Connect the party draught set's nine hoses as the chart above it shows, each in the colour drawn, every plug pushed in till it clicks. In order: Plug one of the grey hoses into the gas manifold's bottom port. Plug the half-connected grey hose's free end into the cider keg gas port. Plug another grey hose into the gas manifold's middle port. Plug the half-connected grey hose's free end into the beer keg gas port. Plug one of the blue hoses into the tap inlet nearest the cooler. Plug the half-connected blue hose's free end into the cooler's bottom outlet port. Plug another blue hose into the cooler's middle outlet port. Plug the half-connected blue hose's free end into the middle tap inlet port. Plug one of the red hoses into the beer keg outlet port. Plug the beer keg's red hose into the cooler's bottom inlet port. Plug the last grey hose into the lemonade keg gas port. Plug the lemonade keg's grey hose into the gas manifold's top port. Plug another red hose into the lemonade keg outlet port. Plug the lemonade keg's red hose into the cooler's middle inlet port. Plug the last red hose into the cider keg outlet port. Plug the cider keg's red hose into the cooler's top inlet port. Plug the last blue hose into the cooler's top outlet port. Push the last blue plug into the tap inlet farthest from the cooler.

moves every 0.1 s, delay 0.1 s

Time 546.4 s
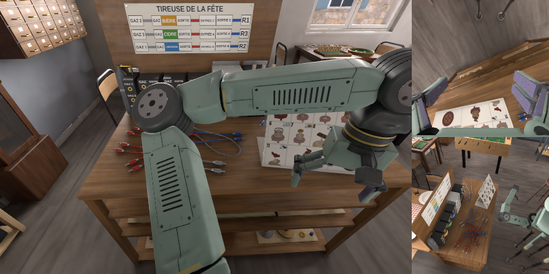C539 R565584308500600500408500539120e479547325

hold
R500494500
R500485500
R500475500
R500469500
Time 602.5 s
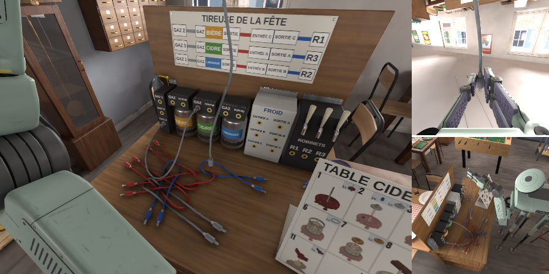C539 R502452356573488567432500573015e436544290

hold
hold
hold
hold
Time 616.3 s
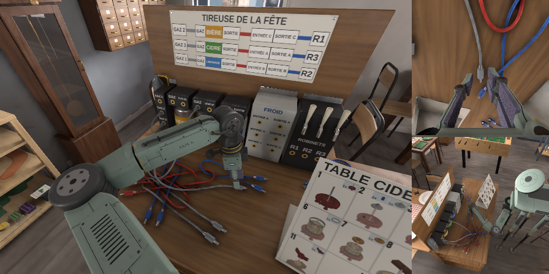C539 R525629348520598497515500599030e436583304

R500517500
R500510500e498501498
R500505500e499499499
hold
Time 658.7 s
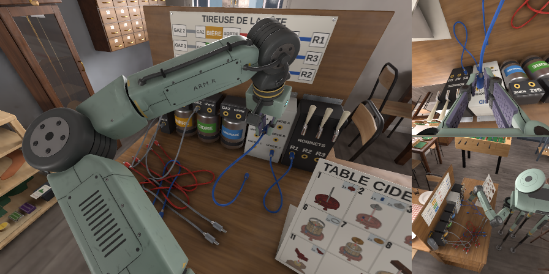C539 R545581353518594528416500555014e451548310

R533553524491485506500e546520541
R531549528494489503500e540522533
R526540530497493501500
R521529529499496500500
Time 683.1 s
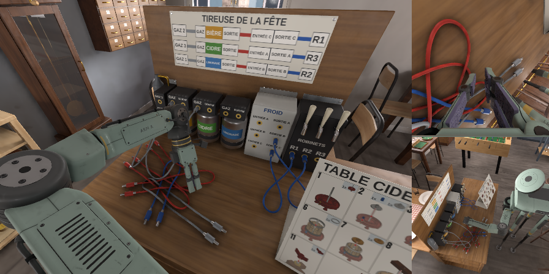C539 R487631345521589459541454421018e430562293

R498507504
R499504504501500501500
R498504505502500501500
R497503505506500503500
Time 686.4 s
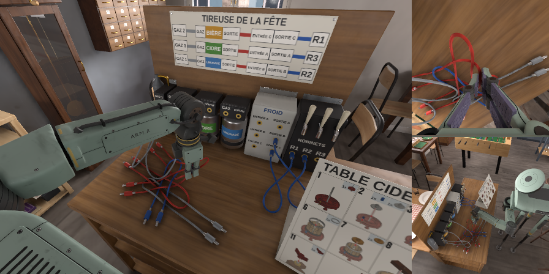C539 R486609347497600508538509408005e427548276

R497441502509518511500e503490497
R497443503511520512500e501495498
R496445503512520512500e500498498
R496446503513519511500
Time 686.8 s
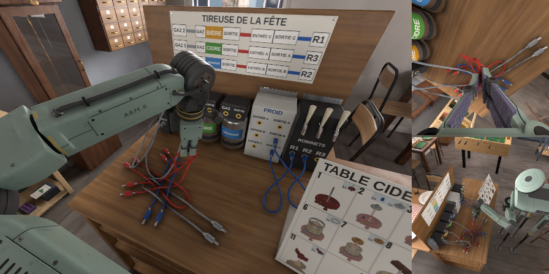C539 R485585348486596524511526404005e427546275

R495446503514519510500
R496445502514519510500
R497445502511518512500e502495499
R498444503509517514500e506495509
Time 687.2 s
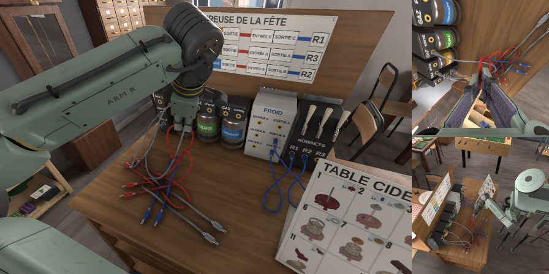C539 R483562349483587546481543412005e427544272

R500447503507515516500e509496519
R501448502507514517500e510497523
R501449502508514517500e510497521
R500449502509515516500e509496516
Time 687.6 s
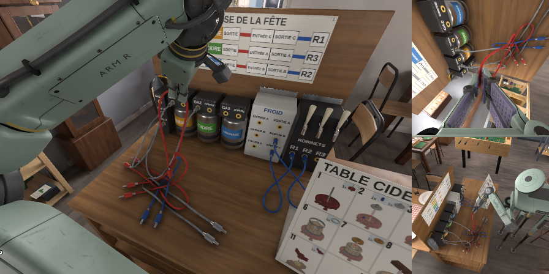C539 R483540350476577559453544424005e431542280

R499450501510514515500e507496510
R499452501511514514500e506497508
R499464501509510511500e504499506
R500477501506506507500
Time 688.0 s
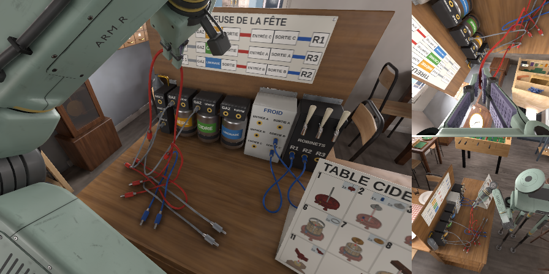C539 R483520350475563574430541441005e433541284

R500489501504503503500
hold
hold
hold
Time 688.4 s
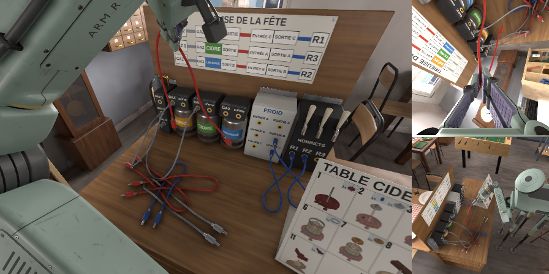C539 R483516350476559577426541446005e433541283

hold
hold
R500501501
hold
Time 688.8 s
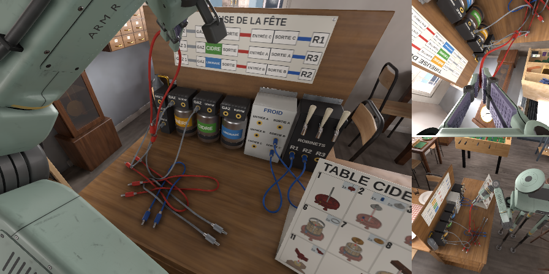C539 R483516350476559577426541446005e433541283

hold
hold
hold
hold
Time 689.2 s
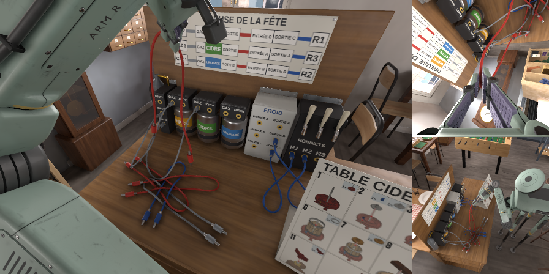C539 R483517351476559577426541446005e433541284

hold
hold
hold
hold
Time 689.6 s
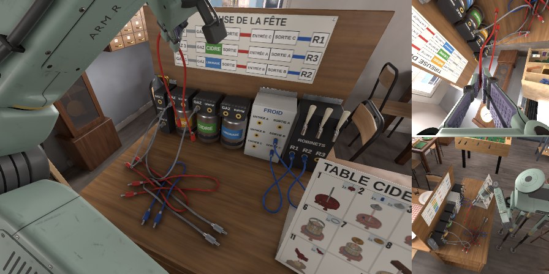C539 R483517351476559577426541446005e433541284

hold
hold
hold
hold
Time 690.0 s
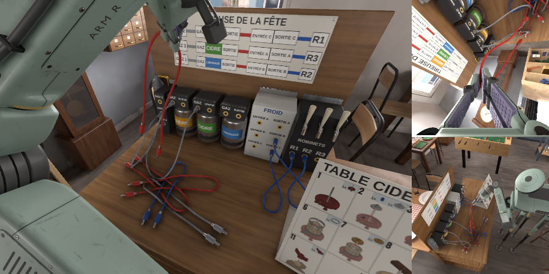C539 R483517351476559577426541446005e433541284

hold
hold
hold
hold
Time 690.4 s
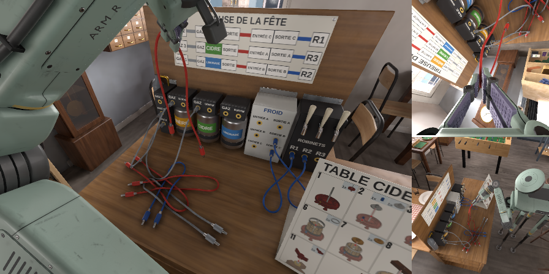C539 R483517351476559577426541446005e433541284

hold
hold
hold
hold
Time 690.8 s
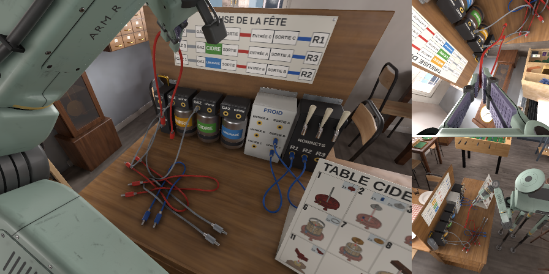C539 R483517351476559577426541446005e433541284

hold
hold
hold
hold
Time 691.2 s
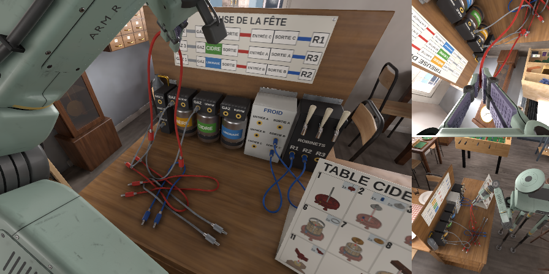C539 R483517351476559577426541446005e433541284

hold
hold
hold
hold
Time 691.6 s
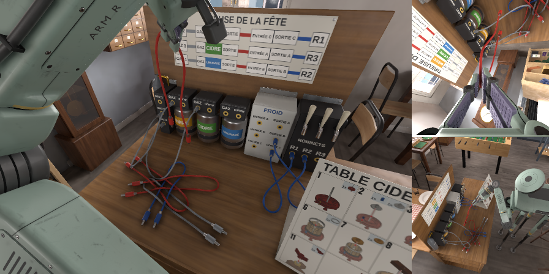C539 R483517351476559577426541446005e433541284

hold
hold
hold
hold
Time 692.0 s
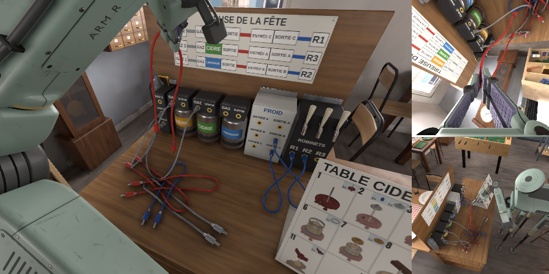C539 R483517351476559577426541446005e433541284

hold
hold
hold
hold
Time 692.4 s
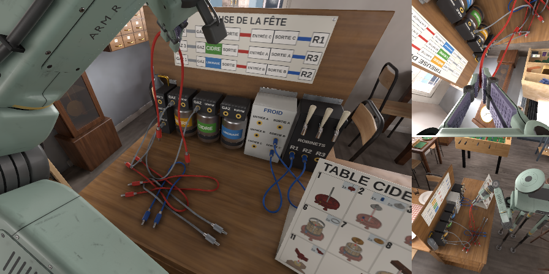C539 R483517351476559577426541446005e433541284

hold
hold
hold
hold
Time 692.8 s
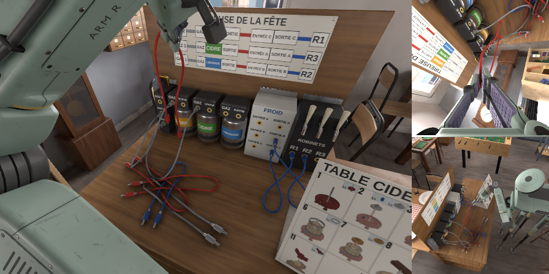C539 R483517351476559577426541446005e433541284

hold
R503501498499502501500
R507503497498504502500
R516507494497508504500
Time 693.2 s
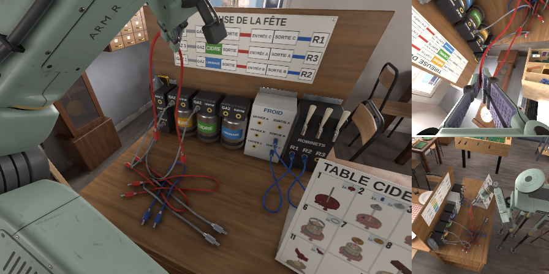C539 R484517350477559577425540447005e434541284

R524510491496512505500
R528512488495515506500e502499503
R529512488495515507500e502496500
R530512488495515507500e504496503
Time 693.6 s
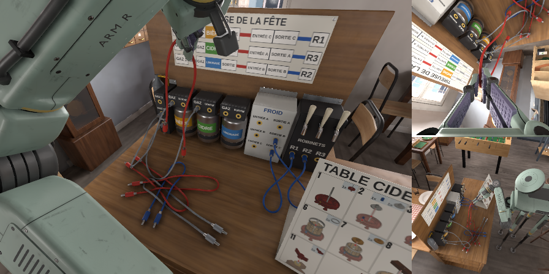C539 R493521346485562577414531458005e434541285

R530513488495516507500e505499507
R527515489495516508500e503499503
R522517489494516508500e501500501
R516524490491517508500e495502494
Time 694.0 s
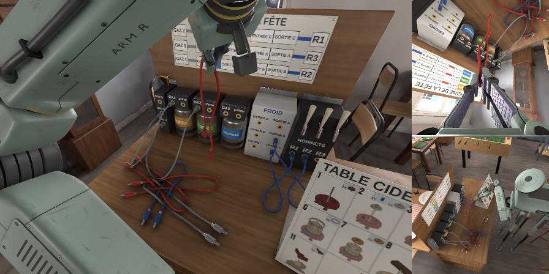C539 R505527342494566575404518477005e436540287

R509531492489518509500e490504487
R504535492488518510500e489506487
R503535492488517510500e491507492
R503535493489516510500e493503490
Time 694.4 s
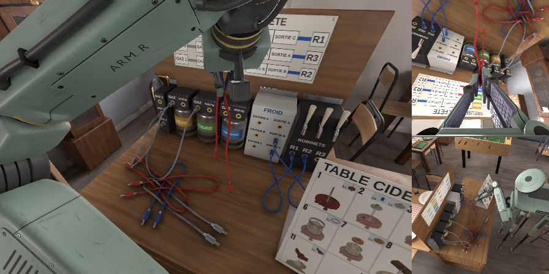C539 R508540338502576565400503500005e432542283

R502537493490516511500e494504492
R498538494491514510500e493512498
R492539496491512508500e491518499
R476543501489507506500e485517483
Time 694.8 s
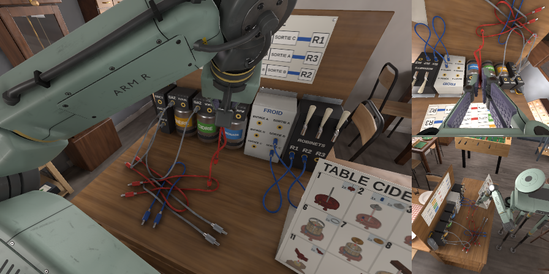C539 R508556335502585553403489522005e429547281

R461546504486504504500e481519474
R451549506485501503500e482516467
R451549507486501504500e486517474
R452551507486500505500e489510474
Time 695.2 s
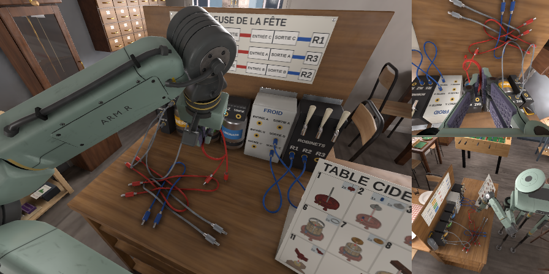C539 R492575337499594535405488529005e422554269

R454553506487500504500e492509479
R456554505489500502500e491518483
R459555505491500500500e491528489
R465548505492500500500e493527494
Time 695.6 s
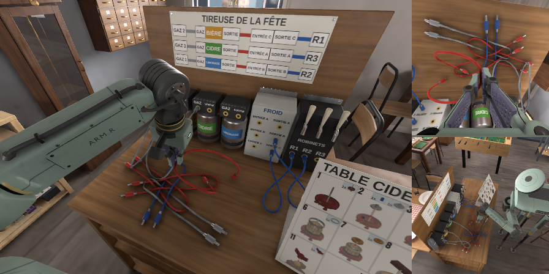C539 R474597340497598518406491532005e418562262

R468541505492500500500e495522497
R473531504494500500500e497516498
R475528504494500499500e498513499
R478528503495500499500
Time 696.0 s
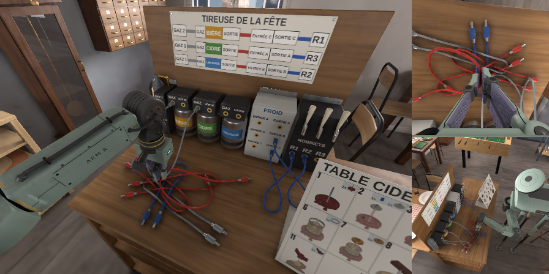C539 R461613342498600508406495533005e416570261

R480529503496500499500
R483530502497500500500
R485529501497500499500
R489522501
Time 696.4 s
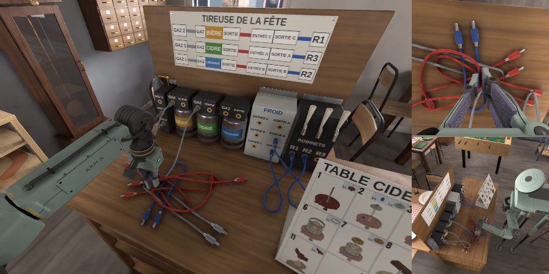C539 R453626343499600501406499533005e416577261

R493514501
R497506501500500500500
R499502500
hold
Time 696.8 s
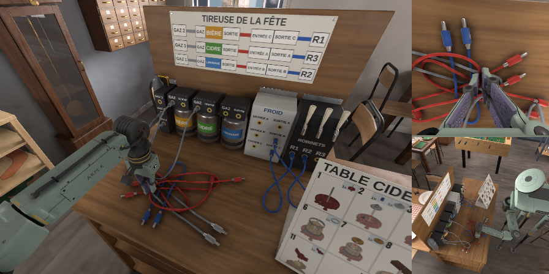C539 R450631343500600500406500533005e415579260

hold
hold
hold
R500500500500500500524
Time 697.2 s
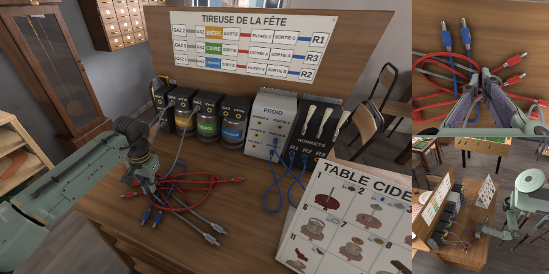C539 R450631343500600500406500533005e416579260

hold
hold
hold
hold
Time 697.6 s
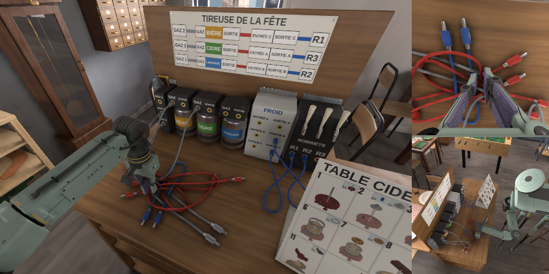C539 R450631343500600500406500533021e415579260

hold
hold
hold
R501486500e501490502
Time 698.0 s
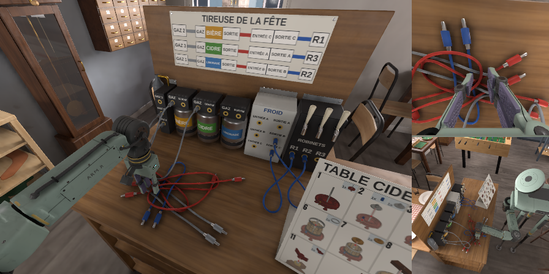C539 R450631343500600500406500533030e415579260

R505473501500502500500e502482505
R523469504501509500500e503483512
R542475508502518499500e506489524
R557487511503524498500e508497532
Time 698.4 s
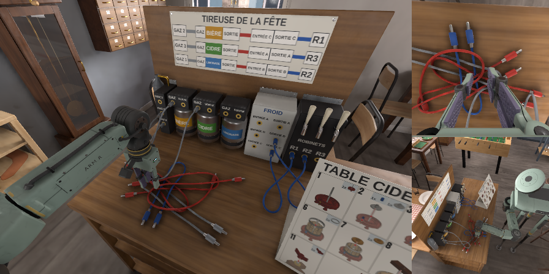C539 R457621344500600501409500541030e417573265

R563496512503526498500e510501537
R566501512503527497500e513504541
R566502512503528497500e516504543
R567502513502528497500e520504546
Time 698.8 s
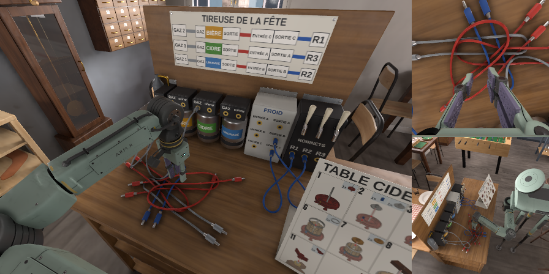C539 R482619349504600504430500572030e422574281

R566502513502528496500e524506547
R566502513502528496500e528505547
R564503513502527496500e531504545
R558506512501523496500
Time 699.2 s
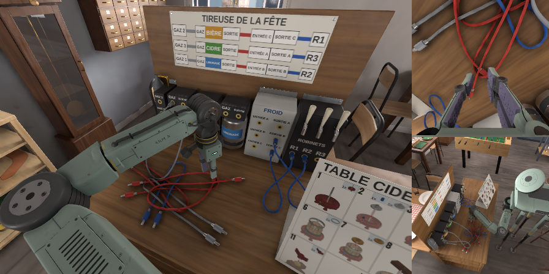C539 R509620354510599504463500593030e434575301

R549509510501519496500
R529512506501512498500
R512514503501505499500
R502511501
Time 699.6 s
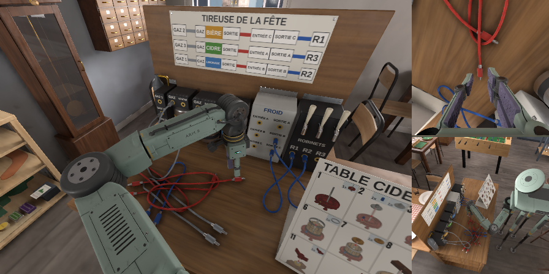C539 R526624357514599502486500599030e442579310

hold
hold
hold
hold
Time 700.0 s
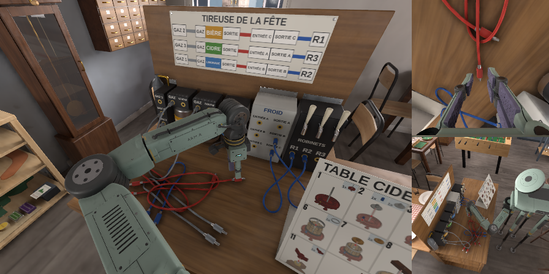C539 R526626357514599502486500599030e441580310

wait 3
R500507499500499502500
R499515499499498504500
R499520499499498504500e503501503
R499520499
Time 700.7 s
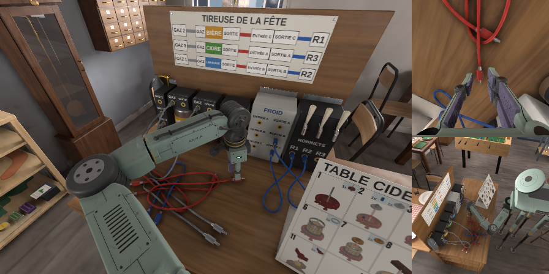C539 R526630357511599501485500599030e442580311

R500515499
R500510500
hold
hold
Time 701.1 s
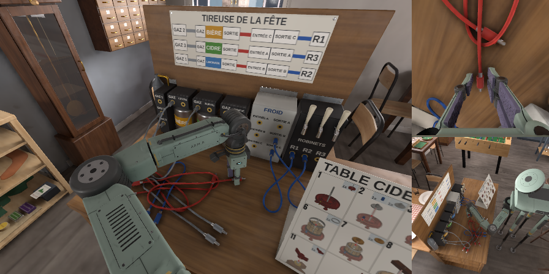C539 R526635357510599501484500599030e442582311

R500500500
hold
R500500500500499500470
hold
R500500500500500500500
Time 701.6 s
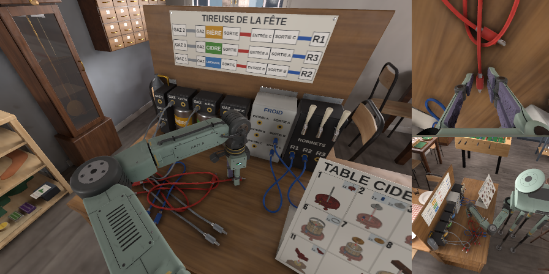C539 R526635357510599502483500599024e442582311

hold
hold
hold
hold
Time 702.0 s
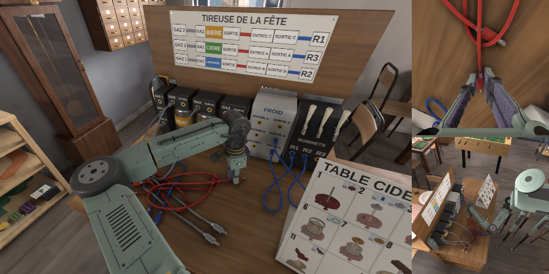C539 R526635357510599502484500599015e442582311

hold
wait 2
R500496500
R500490500
R499480500
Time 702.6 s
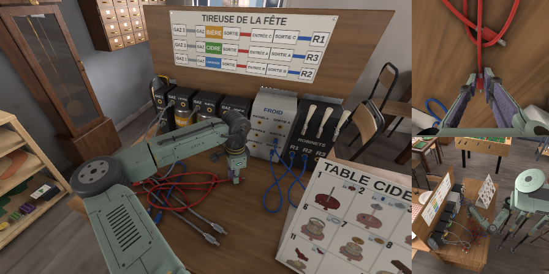C539 R526634357510599502484500599015e442581311

R499470499500499500500e502483501
R500466499499498500500e502481501
R500463499499496500500e503479501
R501465498499495499500e501482499
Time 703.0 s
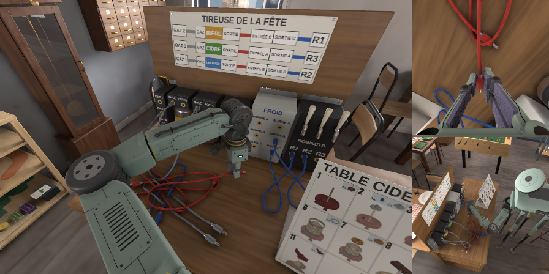C539 R526624357510599502482500598015e442577311

R501463498500495499500e502480499
R501460497500495498500e501482498
R502456497500494497500e503479498
R502444496501494496500e503474496
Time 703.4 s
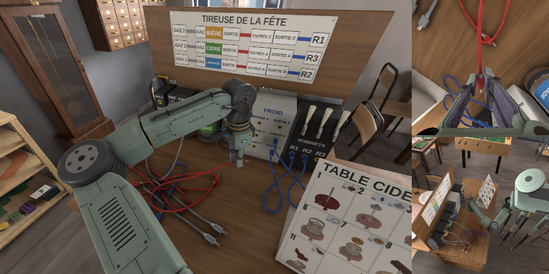C539 R526606355512599502474501597015e443566310

R502435495501495496500e504471495
R502428494502495495500e504470494
R503430493502494494500e505471493
R503430493503493492500e504471491
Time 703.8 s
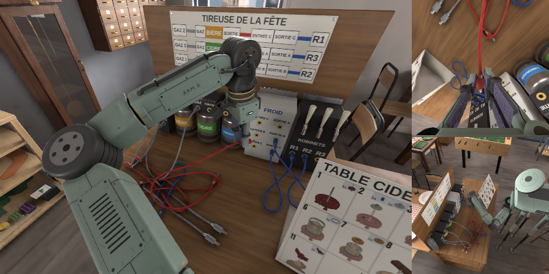C539 R527579353519598506467501594015e445554307

R504429492504493491500e504471489
R504428491505494490500e504473489
R505430490506495489500e504476489
R505432491507496488500e503478488
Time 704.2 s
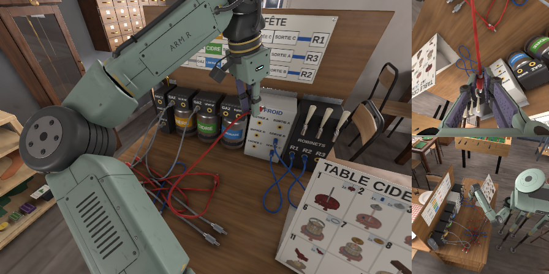C539 R529550350530594514458500591015e446543303

R505430490509496486500e503479488
R505430490510497485500e502483488
R504432490511499484500
R504433490511500483500e506496502
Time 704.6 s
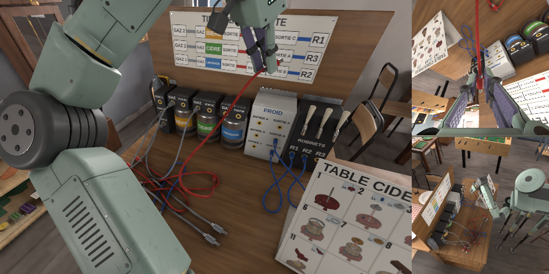C539 R531521345547584527454497589015e448535298

R503431490512501481500
R502433491512502480500
R501433492512503479500e502495498
R500434493512503477500e501496498
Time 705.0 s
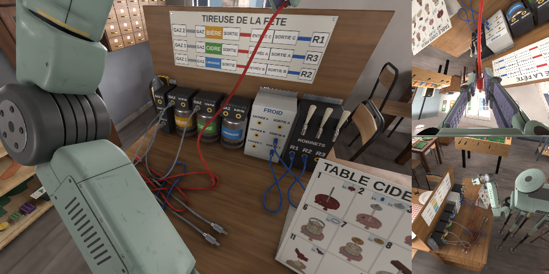C539 R532497341565567537454495589015e450534299

R499434494511503477500e503497500
R498434495510503477500e506496502
R499438496509503479500e508495503
R500455496508503482500e503503505
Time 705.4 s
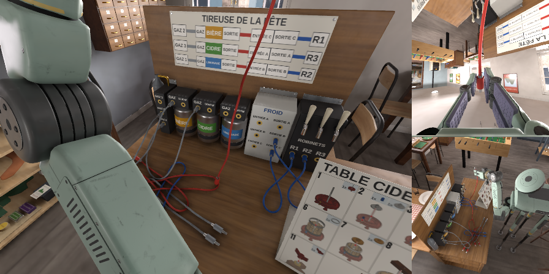C539 R531466337585534541458496591015e453530299

R501471496508503484500e497512508
R501489497506502485500
R500499496505503486500
R500504496504503486500
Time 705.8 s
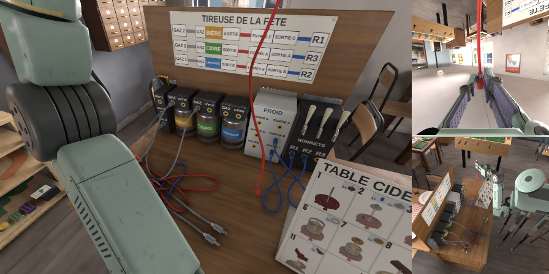C539 R532456335591511540460497592015e450538303

R499504496504503487500
R498504498503502488500
R497507499502501491500
R492519503500497498500e486521497
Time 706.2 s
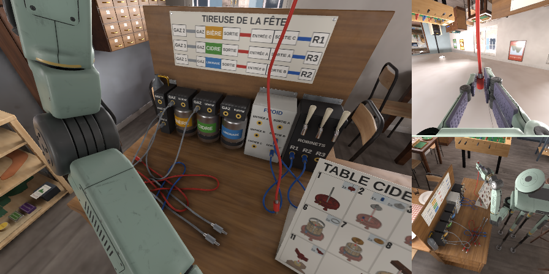C539 R531458334592492537463499593015e447550307

R487532506498492504500e479518487
R482545509496489507500e474520481
R481553510495488509500e473523479
R480557511494487510500e474524477
